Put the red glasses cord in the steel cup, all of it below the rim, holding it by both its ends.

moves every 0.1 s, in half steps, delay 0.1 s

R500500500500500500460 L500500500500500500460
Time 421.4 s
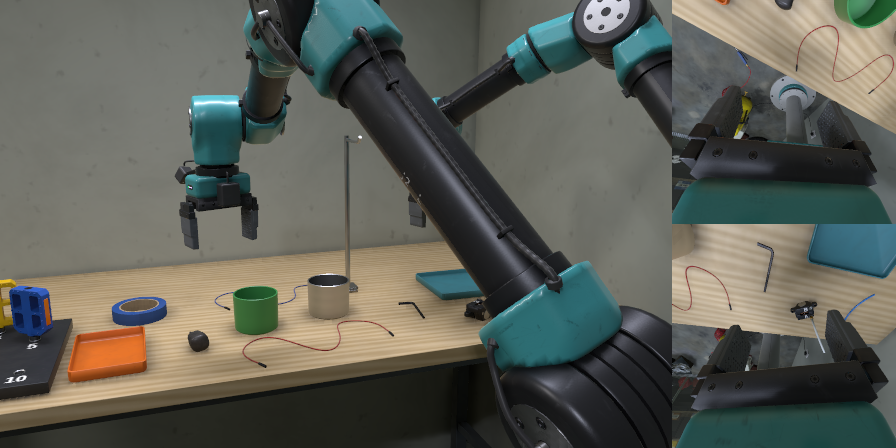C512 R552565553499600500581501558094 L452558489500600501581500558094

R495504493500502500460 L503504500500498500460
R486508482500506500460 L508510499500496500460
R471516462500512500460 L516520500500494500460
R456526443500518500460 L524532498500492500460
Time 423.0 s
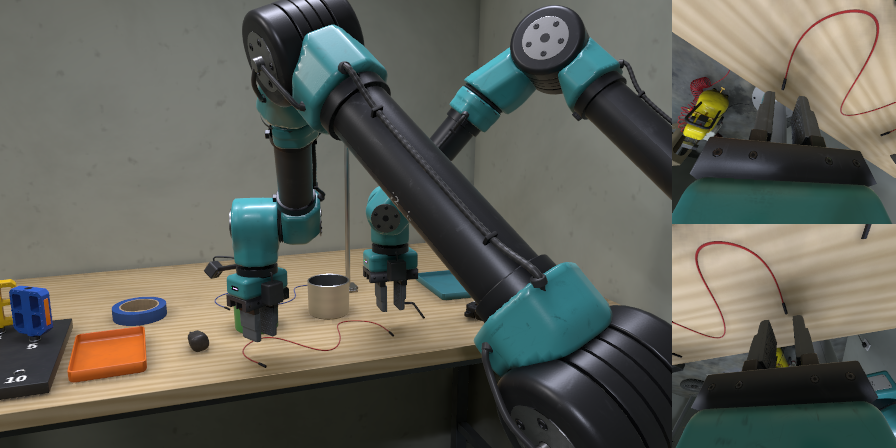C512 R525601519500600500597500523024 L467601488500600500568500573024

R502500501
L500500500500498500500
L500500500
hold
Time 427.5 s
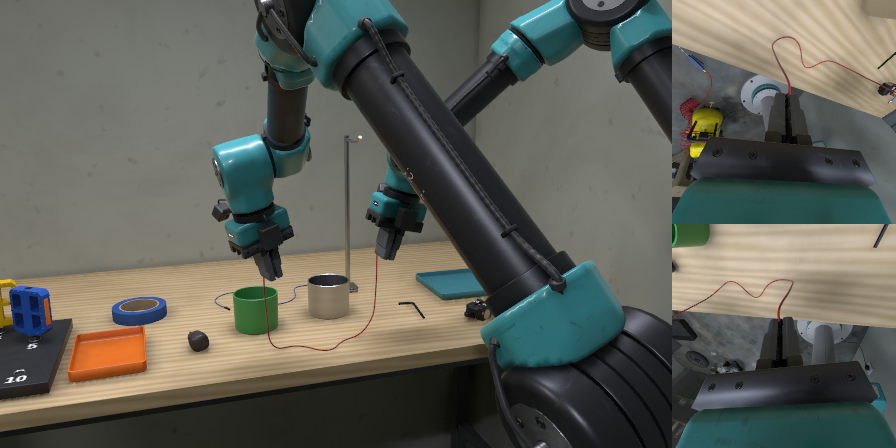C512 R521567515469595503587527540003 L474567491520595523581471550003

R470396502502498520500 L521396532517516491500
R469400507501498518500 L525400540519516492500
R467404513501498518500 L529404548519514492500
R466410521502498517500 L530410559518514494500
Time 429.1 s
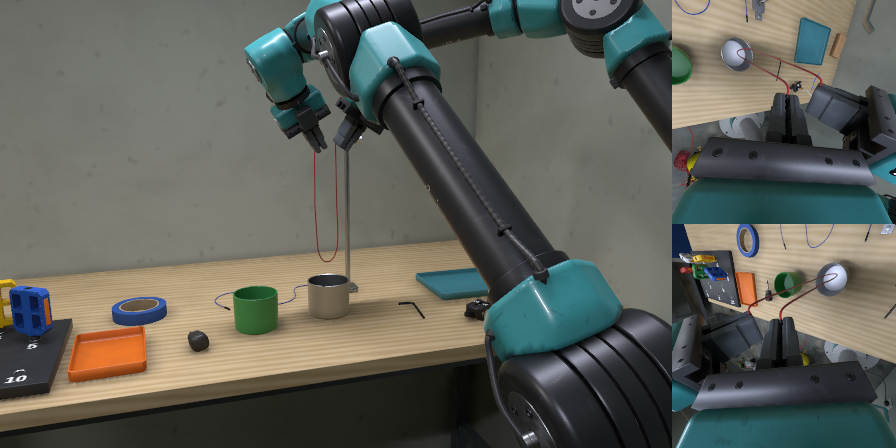C512 R502523545443582504574550545003 L493523542539581543585450517003

hold
hold
hold
hold
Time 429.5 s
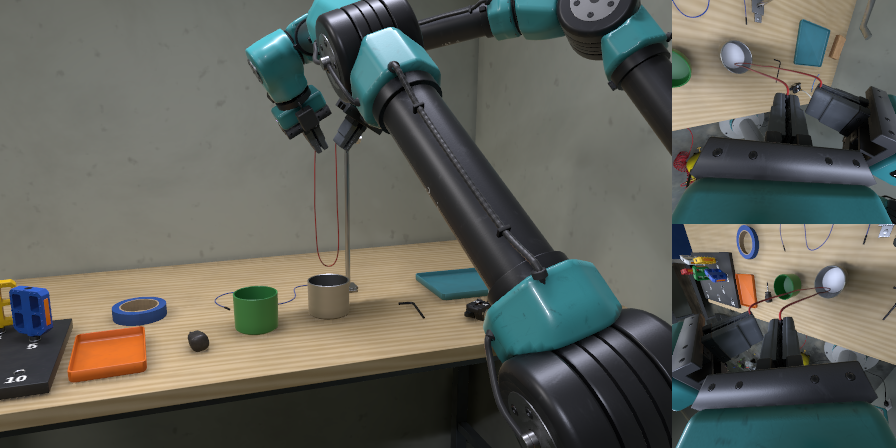C512 R502523546442582505574550545003 L493524543539581543585450517003

hold
hold
hold
hold
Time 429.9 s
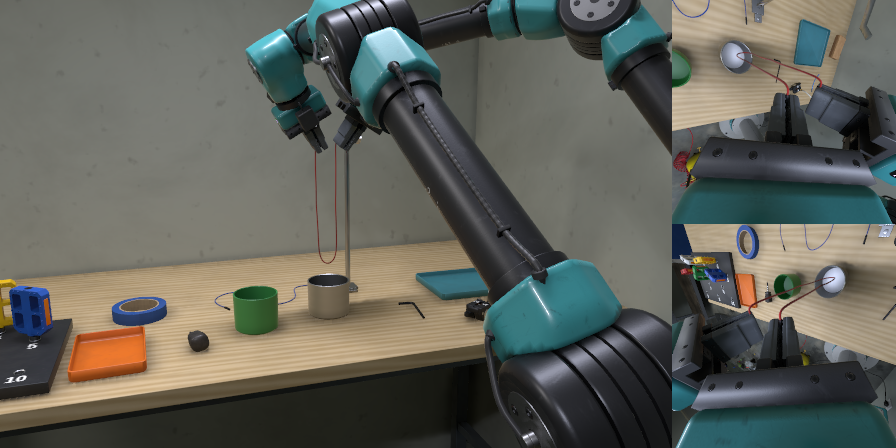C512 R502523546442582505574550545003 L493524543539581543585450517003

hold
hold
hold
hold
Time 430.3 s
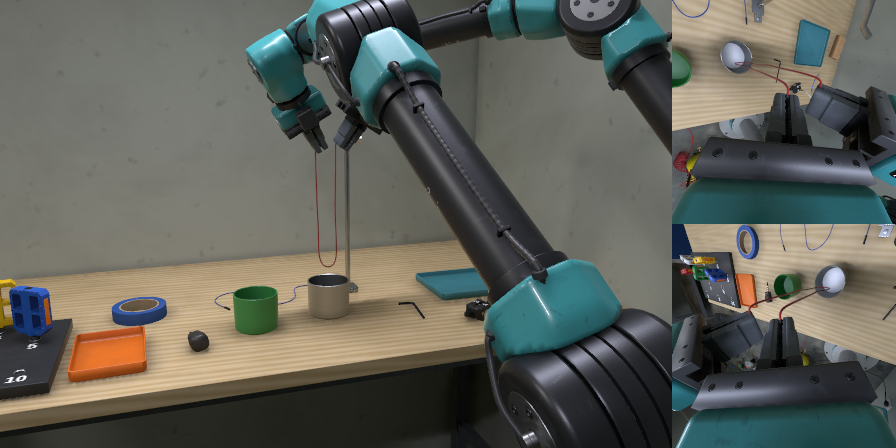C512 R502523546442582505574550545003 L493524543539581543585450517003

hold
hold
hold
hold
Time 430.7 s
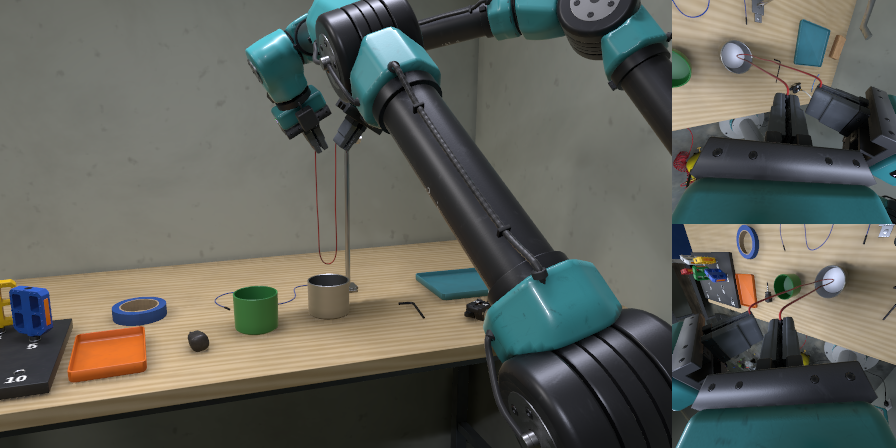C512 R502523546442582505574550545003 L493524543539581543585450517003

hold
hold
hold
hold
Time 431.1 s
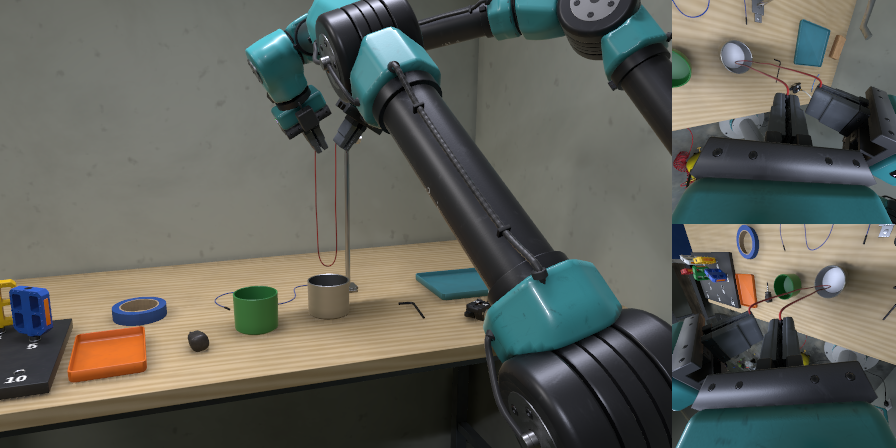C512 R502523546442582505574550545003 L493524543539581543585450517003

hold
hold
hold
hold
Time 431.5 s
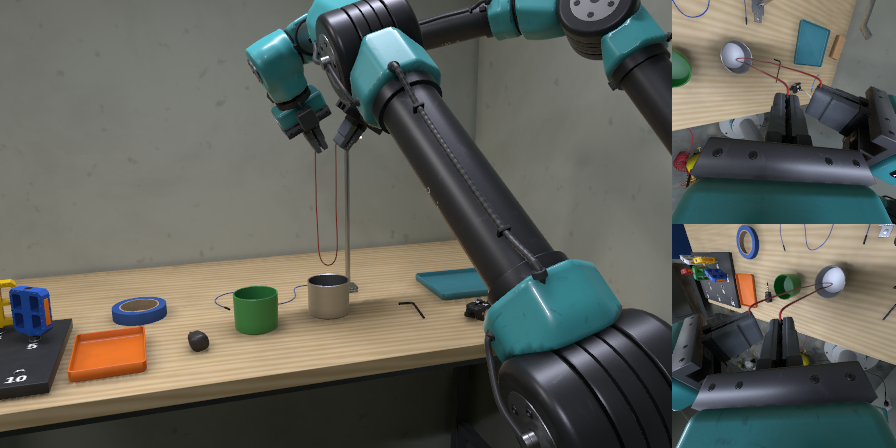C512 R502523546442582505574550545003 L493524543539581543585450517003

R500510500 L500510500
R500524500500496500500 L500524500500498500500
R498546503500490500500 L502544501500492500500
R496564505500486500500 L503562502500486500500
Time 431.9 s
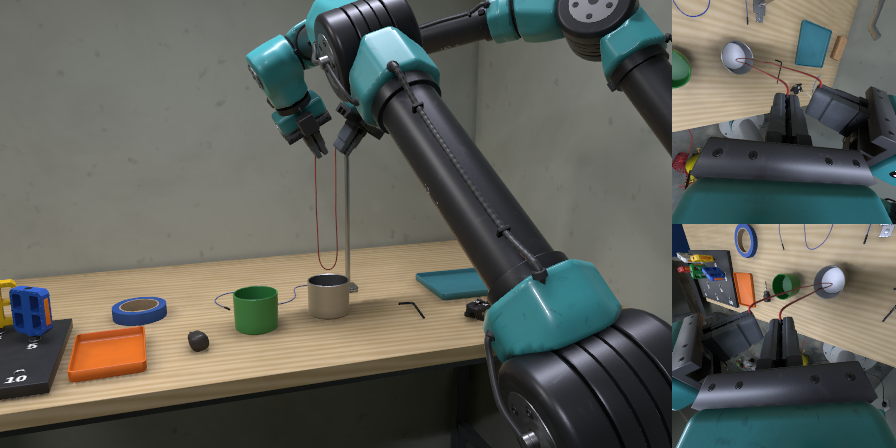C512 R502527546442582503573550547003 L493527543539581543585450518003

R496580505499482502500 L505578504500482500500
R499590504499482502500 L506588502499482502500
R499596504500488500500 L504594501499488502500
R499594502 L502594501500496500500
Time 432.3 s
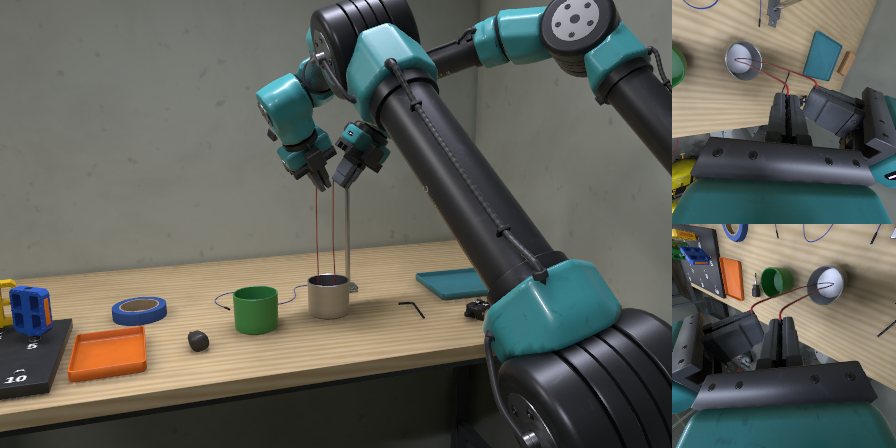C512 R501548547442581496566550556003 L494548544532582548582450529003

R497594500498500499500 L499596502498500499500
R498594506495500496500 L496596505495500496500
R496594512489500494500 L493594512489500494500
R489592517485500490500 L491590518485500490500
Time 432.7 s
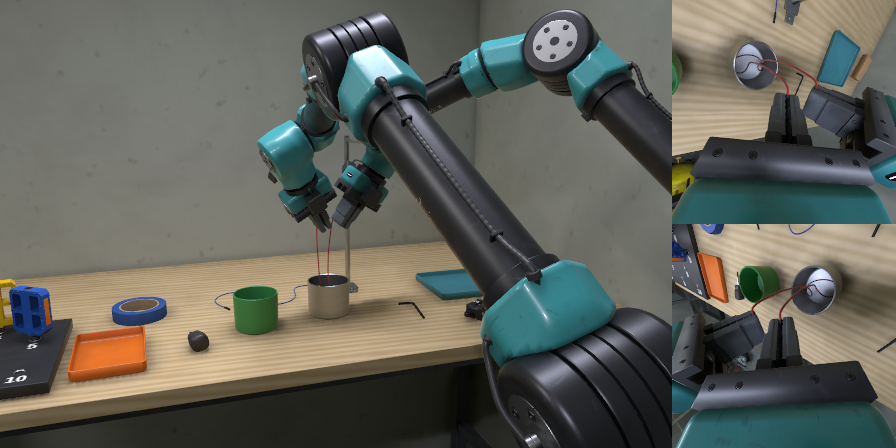C512 R500569549444583492567551554003 L494569545535583544580450531003

R490588520485500490500 L488586519485500490500
R489578517486500492500 L489580517486500492500
R493564512491500495500 L494566511491500495500
R495556506494500498500 L495556506494500498500
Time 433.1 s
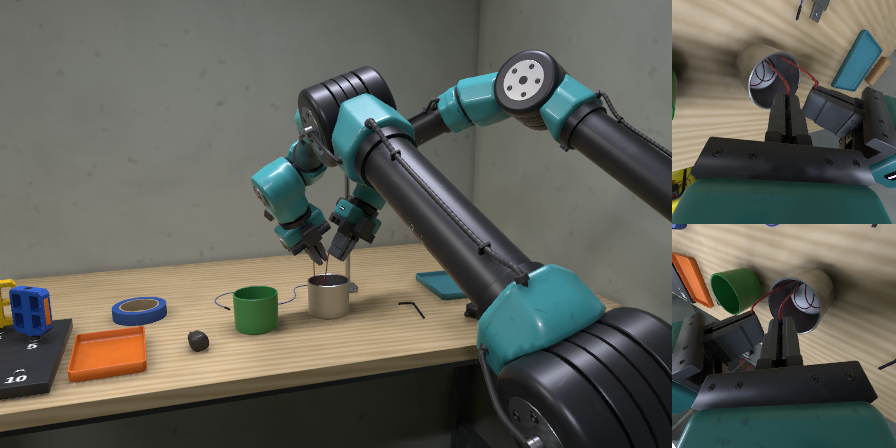C512 R498585552449584484570552549003 L492585549539585536578448536003

R499542502 L498540503
R502534501 L500534500
R501522498 L501522498
R500514500 L500514500
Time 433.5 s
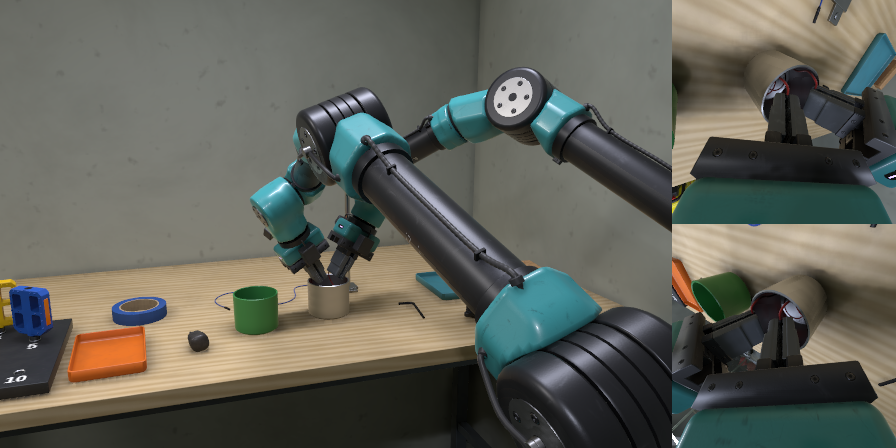C512 R498594552449584482570552548003 L491594549540585535577449537003

L500506500
L500502500
R500500500
hold
R500500500500500500510 L500500500500500500510
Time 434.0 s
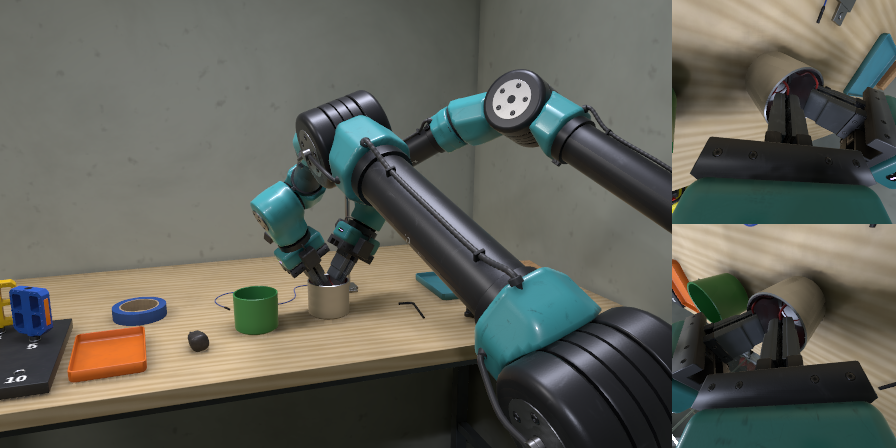C512 R498595553449584483570552548003 L491595549540585535577449537003

R500500500500500500509 L500500500500500500509
hold
hold
hold
